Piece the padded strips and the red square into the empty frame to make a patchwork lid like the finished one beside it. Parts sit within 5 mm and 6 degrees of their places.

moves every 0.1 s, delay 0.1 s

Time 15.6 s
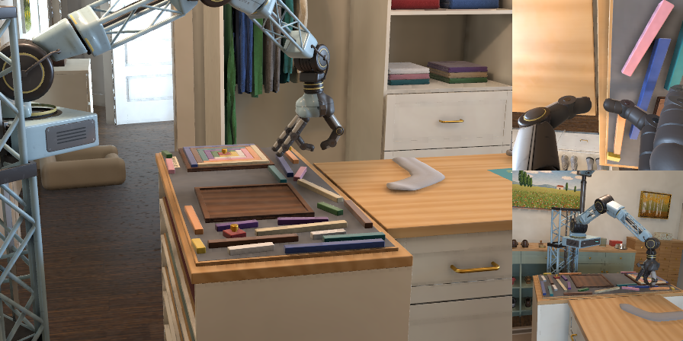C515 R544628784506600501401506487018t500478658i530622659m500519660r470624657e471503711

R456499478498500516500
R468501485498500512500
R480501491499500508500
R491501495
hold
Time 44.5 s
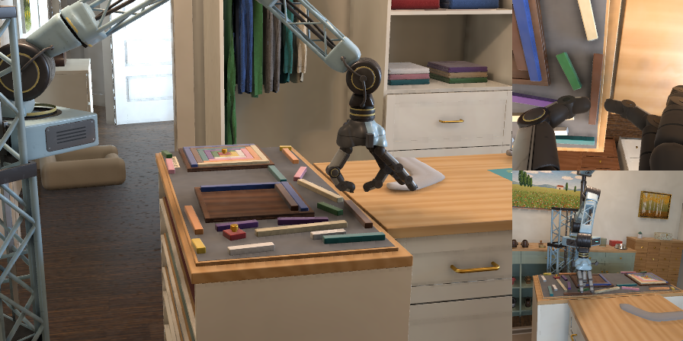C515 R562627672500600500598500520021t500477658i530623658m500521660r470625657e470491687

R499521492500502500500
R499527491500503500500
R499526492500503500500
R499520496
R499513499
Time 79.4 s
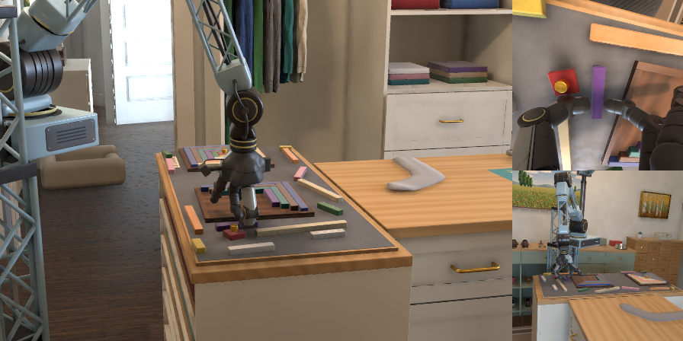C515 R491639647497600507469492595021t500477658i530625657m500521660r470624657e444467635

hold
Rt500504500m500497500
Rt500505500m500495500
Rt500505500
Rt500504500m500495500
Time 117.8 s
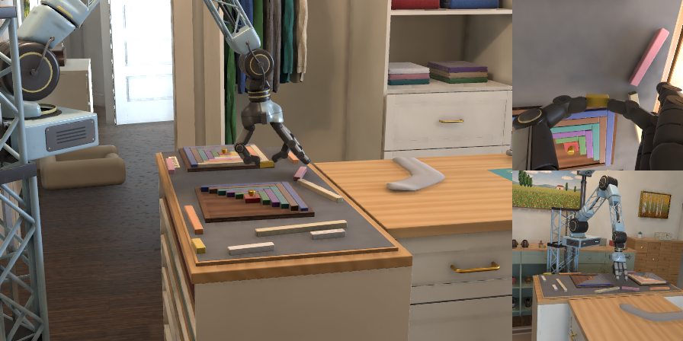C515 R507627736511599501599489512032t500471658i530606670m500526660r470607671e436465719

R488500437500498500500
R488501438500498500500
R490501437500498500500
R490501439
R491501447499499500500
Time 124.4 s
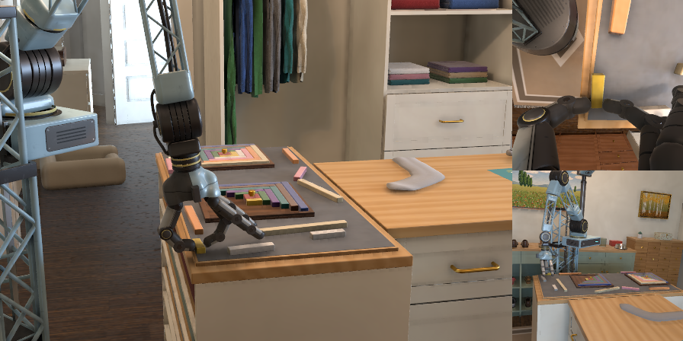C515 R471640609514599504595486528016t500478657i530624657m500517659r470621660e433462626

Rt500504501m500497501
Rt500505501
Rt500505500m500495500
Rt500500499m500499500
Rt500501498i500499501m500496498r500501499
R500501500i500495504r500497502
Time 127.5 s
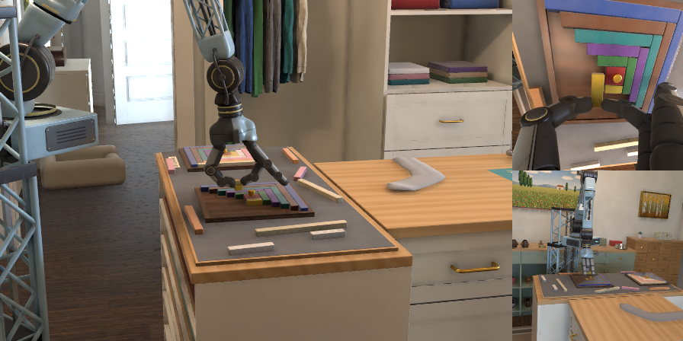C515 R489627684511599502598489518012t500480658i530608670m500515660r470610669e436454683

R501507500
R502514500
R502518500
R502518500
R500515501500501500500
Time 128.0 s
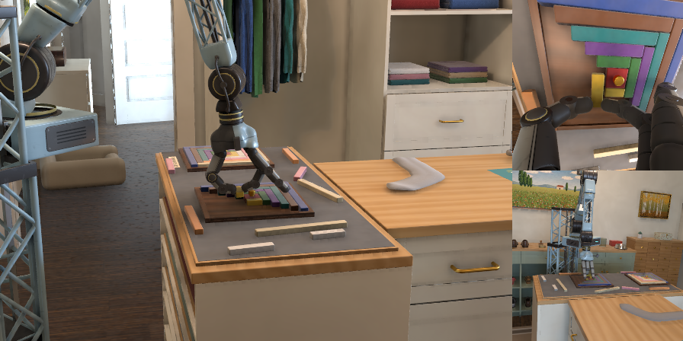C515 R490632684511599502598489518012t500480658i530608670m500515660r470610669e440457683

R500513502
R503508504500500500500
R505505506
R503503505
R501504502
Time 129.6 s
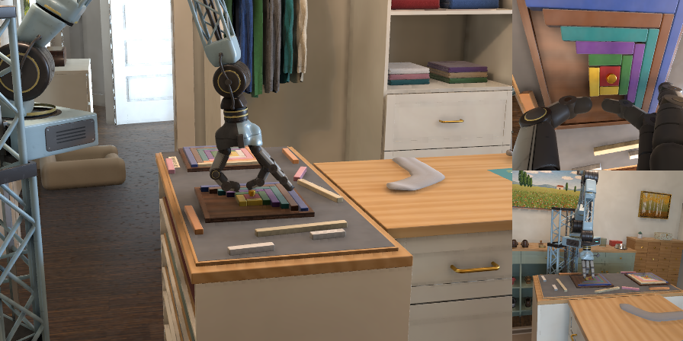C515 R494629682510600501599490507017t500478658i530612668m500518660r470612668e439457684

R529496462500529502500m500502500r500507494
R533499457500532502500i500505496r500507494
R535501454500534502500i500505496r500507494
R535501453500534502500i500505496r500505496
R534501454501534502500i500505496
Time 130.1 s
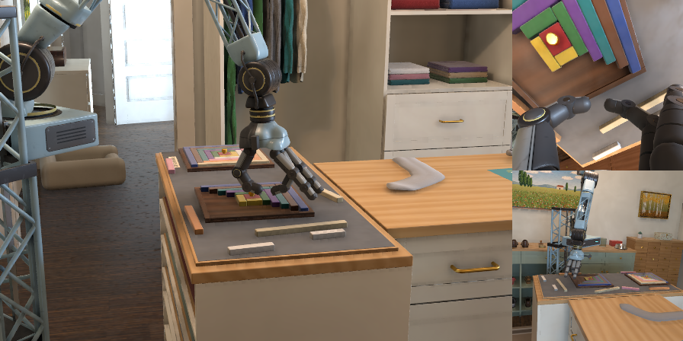C515 R508627663506600498591494459021t500477658i530620661m500521660r470622659e446462685

R534501454501534502500
R534501453501534501500
R533501455501533501500i500502498
R528501461501528501500
R522501469501522500500
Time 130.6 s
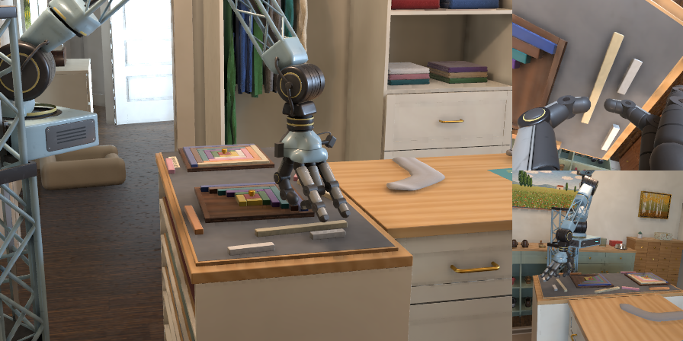C515 R527627636500600499545499411021t500477658i530623659m500521660r470625657e461477681

R515502480500515499500
R508501488500509499500
R503501495
hold
hold
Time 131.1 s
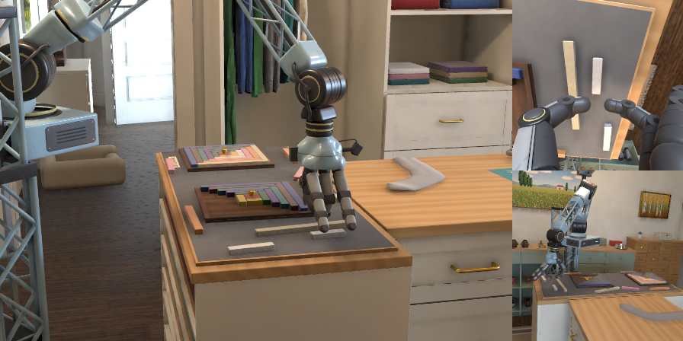C515 R533627629500600500526500404021t500477658i530623659m500521660r470625657e464481679

Ri500503497
R500501500
hold
hold
hold
R500510500
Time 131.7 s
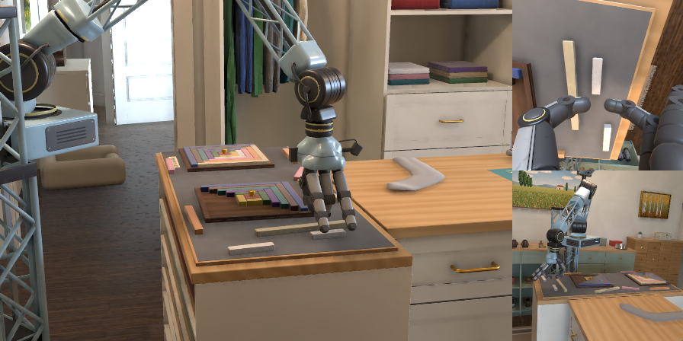C515 R533627629500600500527500404021t500477658i530622659m500521660r470624657e464481679

R500520500
R500527500
R500527500
R499520501
R499514500
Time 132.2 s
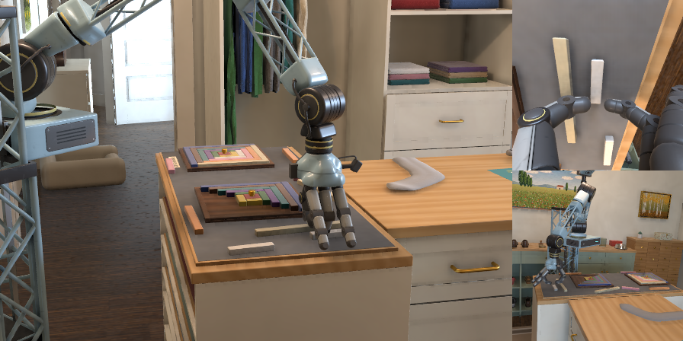C515 R533638629500600500527500404021t500477658i530622659m500521660r470624657e468487678

hold
hold
R500502500
hold
Rt500502500i500502498m500498500
Rt500505500m500495500
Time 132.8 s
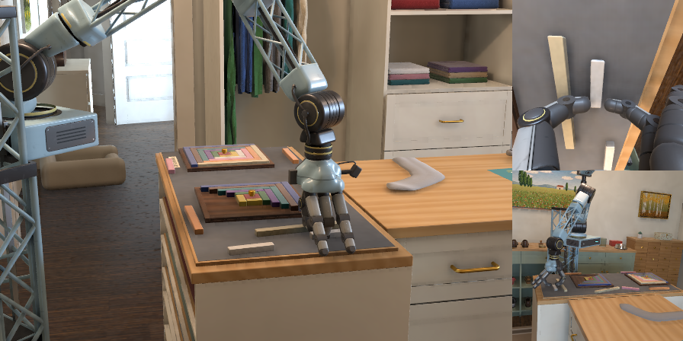C515 R533640629500600500527500404021t500477658i530622659m500521660r470624657e469488677

hold
Rt500505500m500495500
Rt500504500m500495500
Rt500500499m500498499
R500501500t500501498i500499501m500496497r500496503
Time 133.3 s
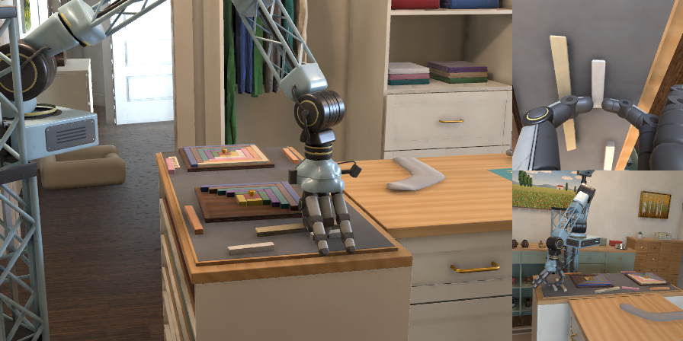C515 R533639629500600500527500404012t500481659i530621660m500517661r470624657e469488677

R500498500i500497503r500493506
R500493500t500503498i500495504m500495498r500493506
R500487500i500495504m500496499r500492506
R499483501i500496503
R494481507500501500500i500496503
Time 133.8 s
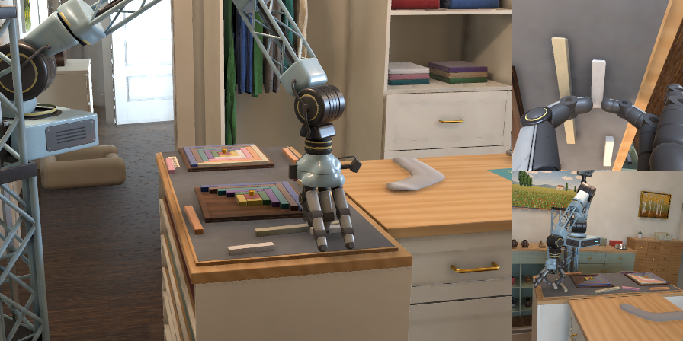C515 R533634629500600500527500404012t500480658i530616665m500516660r470614666e467485678

R487482515r500495503
R479485525500501500500i500497502r500494504
R472489532500502501500
R466494540500503501500i500498501r500495503
R461497545i500497501
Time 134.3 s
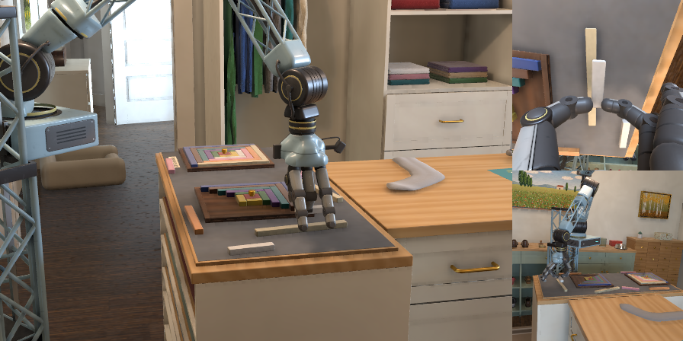C515 R521627642500600500524500403012t500480658i530612668m500516660r470607670e457474687

R458499548500502500500
R458500548500503500500i500496503
R459501548500503501500i500496502
R461502546500502501500
R466501539500502501500
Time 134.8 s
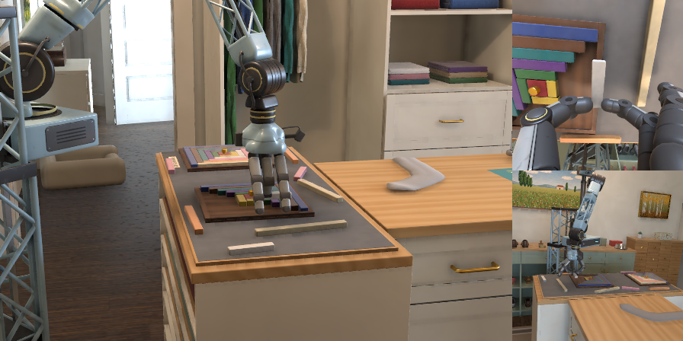C515 R502627665501600500520500402012t500480658i530606670m500516660r470605671e446465697

R473501531500502501500
R482501521
R490501512
R495501505
hold
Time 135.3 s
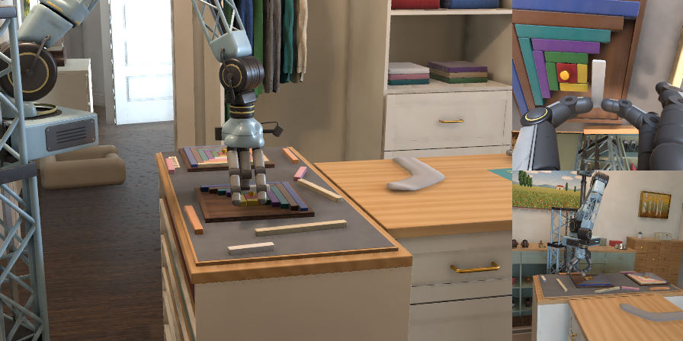C515 R491627677500600500517500402012t500480658i530605671m500516660r470605671e438460704

hold
hold
hold
R500508501501501500500
R501514503
R501518503
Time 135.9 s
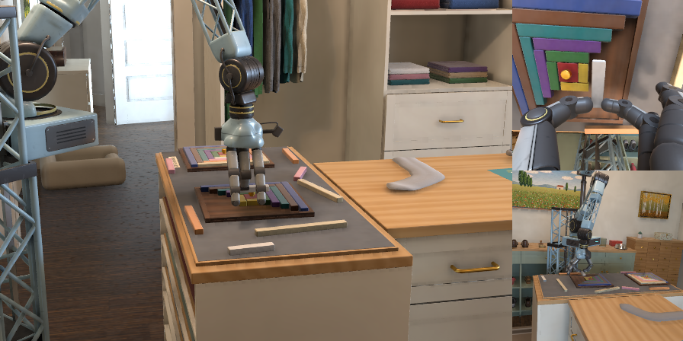C515 R491629678500600500517501401012t500480658i530605671m500516660r470605671e440461704

R501517503
R499516501
R501513500
R503509503
R504505507
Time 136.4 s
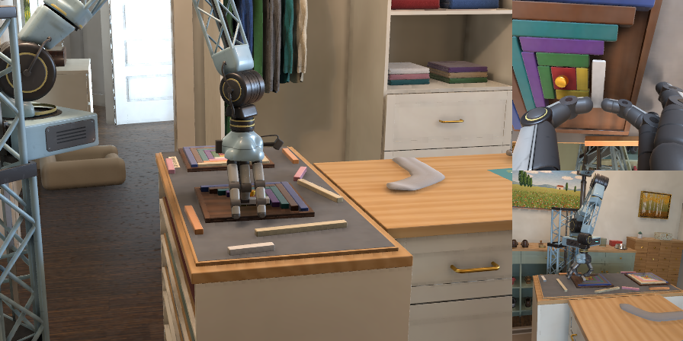C515 R492636678500600501517501401012t500480658i530605671m500516660r470605671e445465703

R503503506
R501503502
hold
hold
Rt500502499
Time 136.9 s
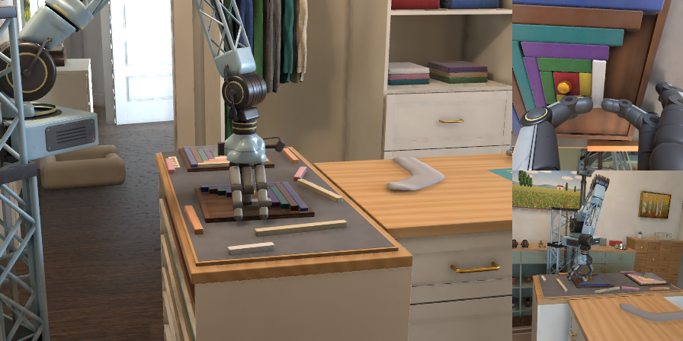C515 R493637680500600501517501401012t500481658i530605671m500516660r470605671e446466704

Rt500501500m500498499
R500500500t500499500m500499500
R500493500m500501500
R500486498t500499500
R500483492499499500500t500498500i500504498m500504500r500503498
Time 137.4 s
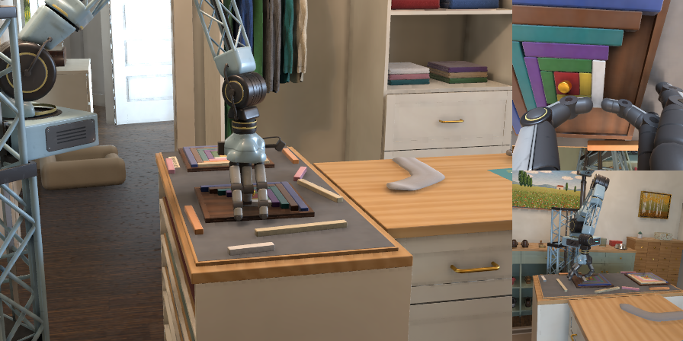C515 R493635680500600501517501401013t500480658i530605671m500516661r470605671e443464705

R500484482t500497500i500511493m500505500r500511493
R500487470499499500500i500512492r500514490
R500490459499498500500i500512491r500514490
R499495450498497500500i500509493r500510492
R500498444498497500500i500507495
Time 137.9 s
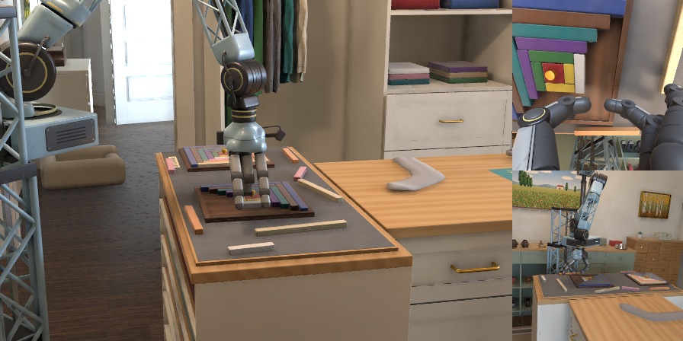C515 R493627666500600499519499402020t500477658i530618662m500521661r470620661e442461697

R499500441498497499500r500503497
R499501440498497499500i500503498r500502498
R500501441498497499500
R500501442498497500500i500501499
R500501442498498500500
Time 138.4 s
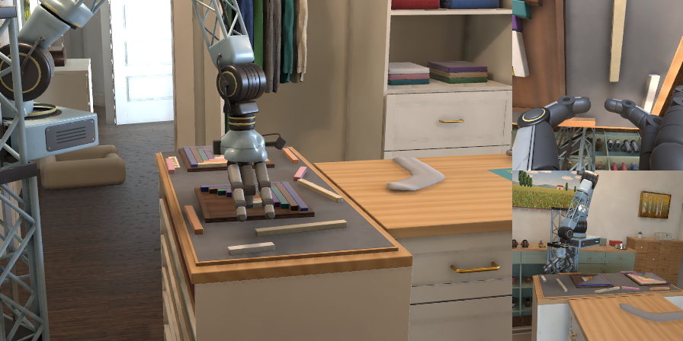C515 R493627635501600496525496403021t500477658i530625657m500521661r470624657e446462678

R500501443498498499500
R499501451498498499500i500502498
R499501461498498499500
R500501475
R500501485499499500500
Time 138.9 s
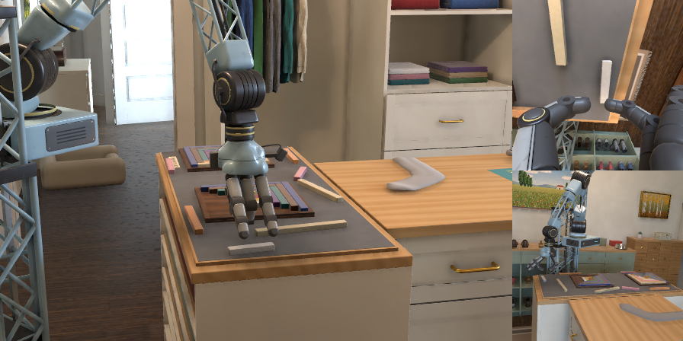C515 R492627610502600493529493404021t500477658i530622659m500521661r470624657e449464665

R500501493
hold
hold
hold
hold
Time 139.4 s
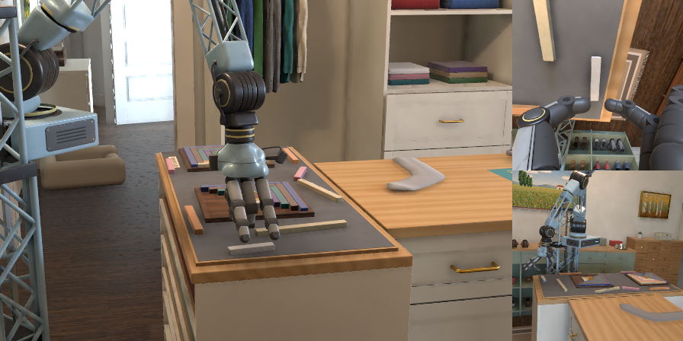C515 R492627607502600493529493405021t500477658i530622659m500521661r470624657e449465664

R500511501
R501521501
R502527501
R502526501
R500520500
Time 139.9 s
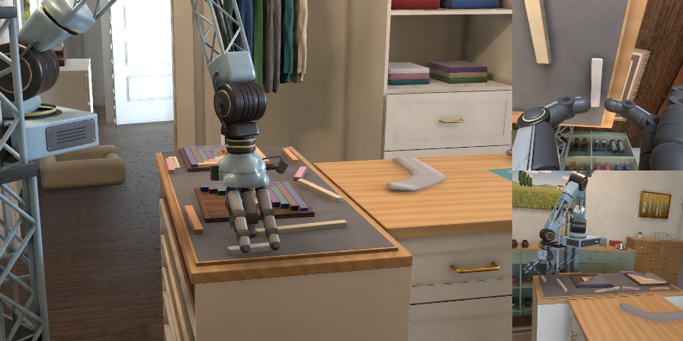C515 R493635608502600493529493405021t500477658i530623659m500521661r470624657e455470661

R500514500
hold
hold
hold
hold
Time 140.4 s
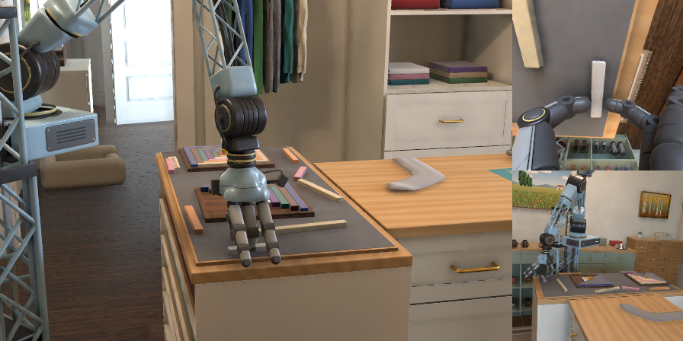C515 R493640608502600493529493405021t500477658i530623659m500521661r470624657e456472659

Rt500502500i500502498m500498499
Rt500505500m500494499
hold
Rt500504500m500495500
Rt500503500m500495500
Rt500499499m500498499r500500501
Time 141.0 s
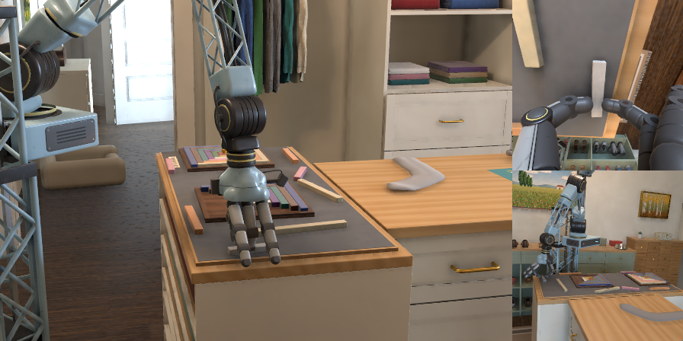C515 R493639608502600493529493405013t500481658i530622660m500517660r470624657e456472659

Rt500500499i500499500m500496498r500495505
R500498500i500496503r500493506
R500493500t500503499i500495504m500496498r500492507
R500487500i500498502r500494505
R499483501r500494504
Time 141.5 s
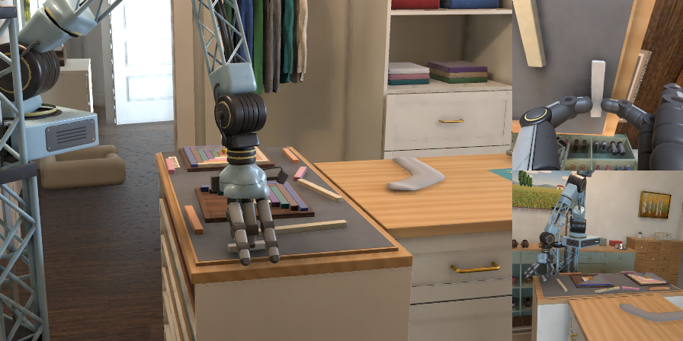C515 R493636608502600493529492405012t500480658i530613667m500515660r470618663e454470660

R498482509500496500500i500501499r500497502
R498482519500490500500r500498501
R496486531499483500500r500496503
R496490542499477500500i500497502r500495504
R494495553500472500500
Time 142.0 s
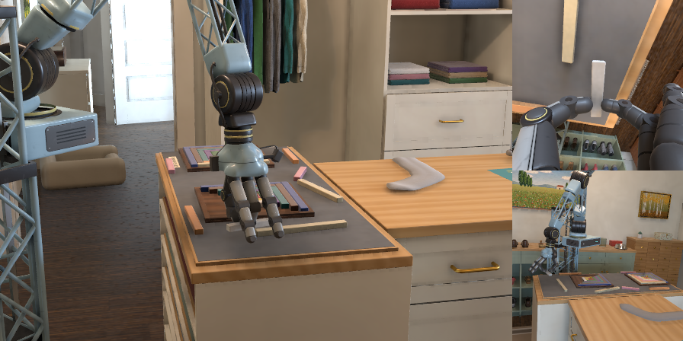C515 R492628617504600493546492411012t500480658i530614666m500515660r470612667e448463665

R493497558500468500500i500496503r500499500
R492500560500466500500i500497502r500503497
R493501561500466500500
R493501561500467500500r500498501
R493501561500467500500i500499500r500494504
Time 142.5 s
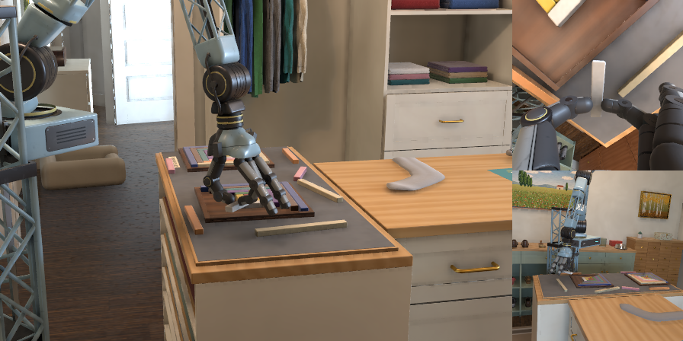C515 R489627648508600495587490452012t500480658i530609669m500515660r470612667e439456673

R492501561501467500500
R493501559501467500500i500498501
R495501550501472499500i500497502
R495501540501478500500
R497501526501486500500
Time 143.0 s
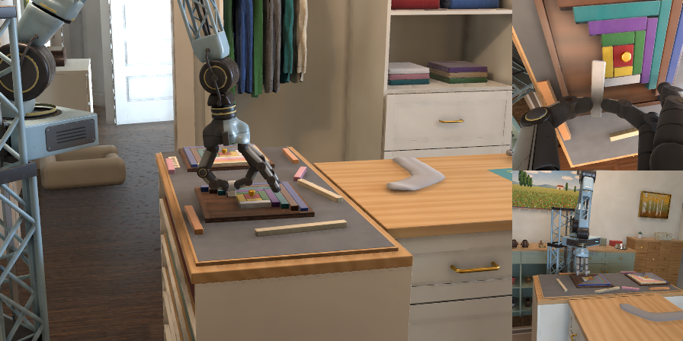C515 R485627679510599500599490509012t500480658i530606671m500515660r470606671e434453682

R498501515501492500500
R499501507
R500501502500499500500
hold
R500501499501500500500
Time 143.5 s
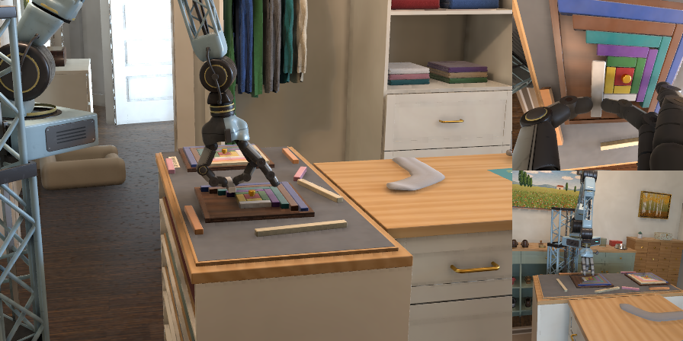C515 R484627683510599501598490517012t500480658i530605671m500515660r470606671e434452683

hold
R500501499
hold
hold
R501508500
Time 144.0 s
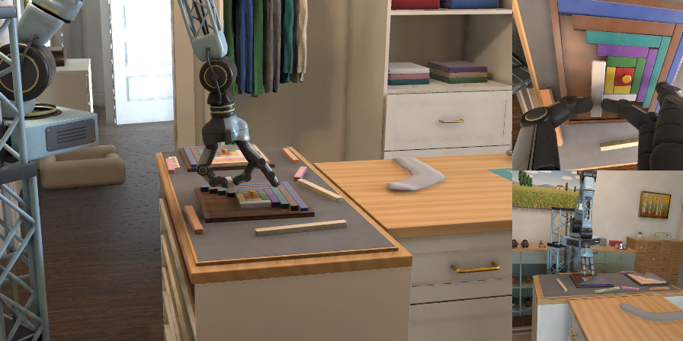C515 R484627683510599502598490517012t500480658i530605671m500515660r470606671e434452682

R502514500
R502518500
R502517500
R500515500
R500513501
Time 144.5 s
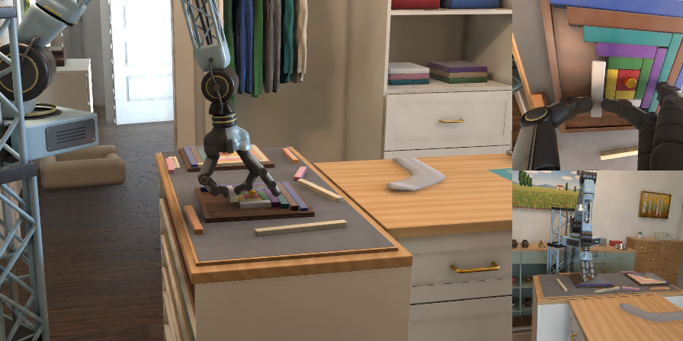C515 R485634683510599502598490517012t500480658i530605671m500515660r470606671e440457681

R502509503
R504505506
R504503505
R501504502
hold
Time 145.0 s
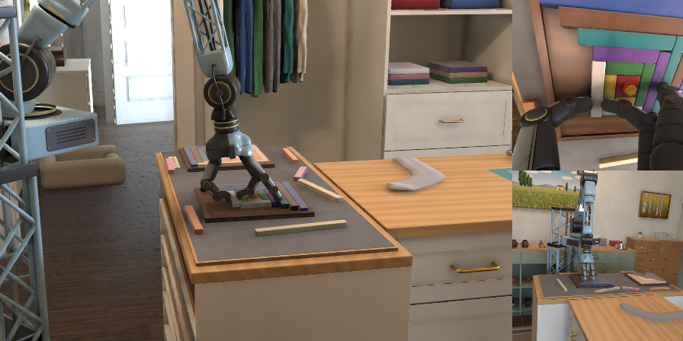C515 R487637685510599502598489517012t500480658i530606671m500515660r470606671e444460682

hold
hold
R500501500t500502499m500498499
R500499500t500501500m500499500
R500491500t500499500m500501500
R501482501
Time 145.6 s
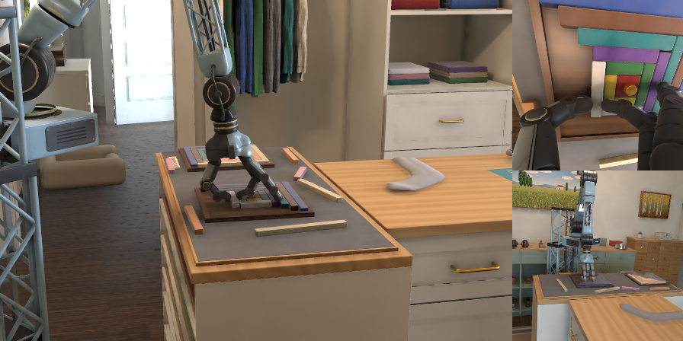C515 R486637685511599502598489517012t500480658i530606671m500516660r470606671e443460682

R505480507499501500500t500498500m500502500
R509484515499503500500t500496500i500507495m500505500r500507495
R517490527500504501500t500497500i500513491r500513491
R522493535500505501500t500498500i500515489r500515489
R527497543499507500500i500512491r500512491
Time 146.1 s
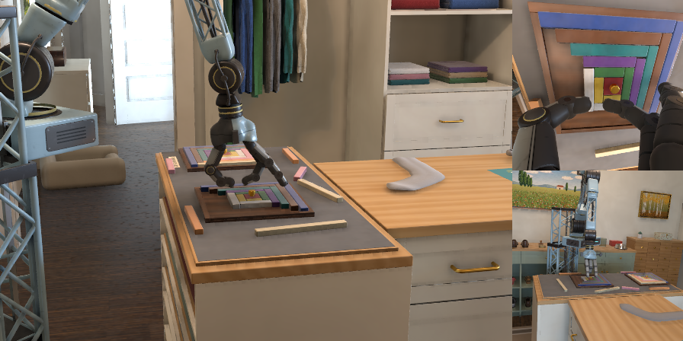C515 R490628691510599501599490513019t500477658i530611668m500519660r470611667e437455689

R530499550499508500500i500508494r500507494
R532500552500508500500r500504496
R532501551500508500500i500502498r500503498
R532501551500507500500
R532501552500507500500i500502498
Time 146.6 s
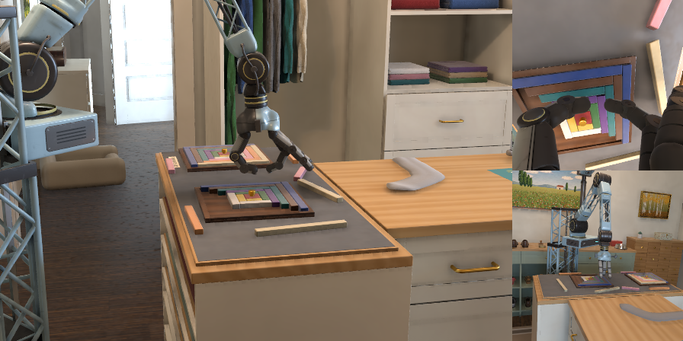C515 R506627716509600499600491499021t500476658i530623658m500521660r470623658e438462711

R532501551500508500500i500504496
R532502550501508500500
R532502551501508500500
R531501549500508500500i500503497
R527501543500507499500
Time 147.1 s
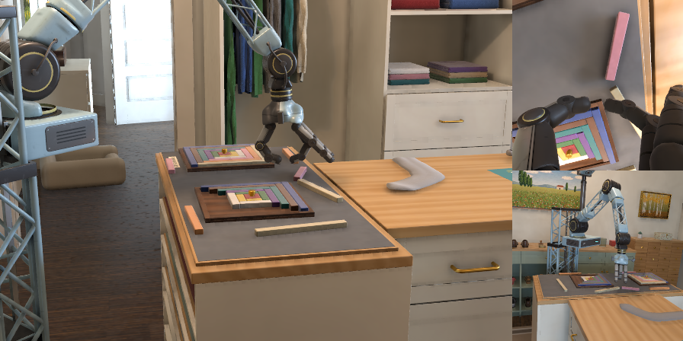C515 R523627743507600498599492485021t500476658i530622660m500521660r470625657e441474729

R521501534500505499500
R514501522501503499500
R509501512i500503497
R503501505
hold
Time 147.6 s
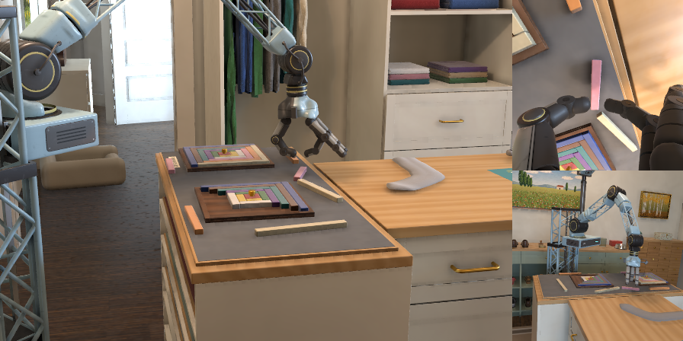C515 R532627759507600498597492477021t500476658i530621661m500521660r470625657e443484738

R500501500500501500500i500503497
hold
R500501500500500500500i500503497
Ri500503497
Ri500503497
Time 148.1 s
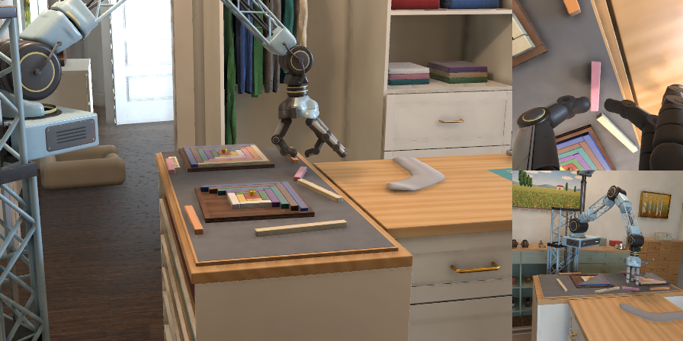C515 R533627759508600498597492476021t500476658i530618662m500521660r470625657e443484738

Ri500503497
R500503500i500503497
R500511500i500504496
R500520500500499500500
R499527500i500506495
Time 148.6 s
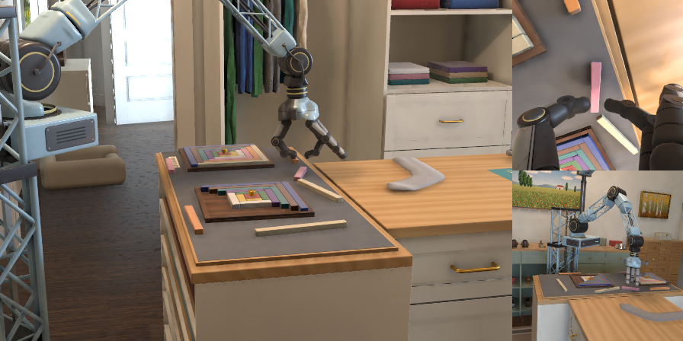C515 R533629759508600498597492477021t500476658i530615665m500521660r470625657e443485739

R499527500
R499521500
R500513500i500505496
R500506500i500505496
Ri500505496
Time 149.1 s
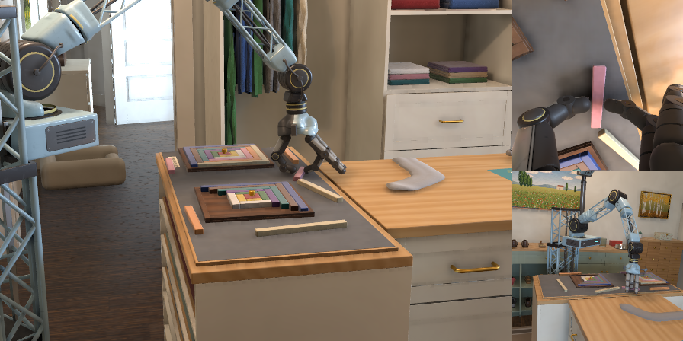C515 R532640759507600498597492477021t500476658i530620661m500521660r470625657e447491740

R500501500i500505496
hold
Rt500502500m500498500
Rt500505500m500495500
Rt500505500
Rt500505500m500495500
Rt500501500m500498500
